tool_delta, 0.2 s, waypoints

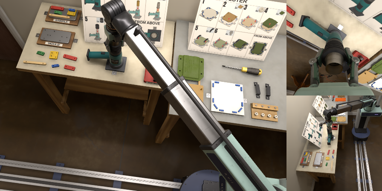R -63 898 632, -1 100 2, 88 0 47, 57. Base. Camera 1860, 7 92 39, 100 -7 0

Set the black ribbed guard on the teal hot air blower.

R500500501500500550490 B500500500
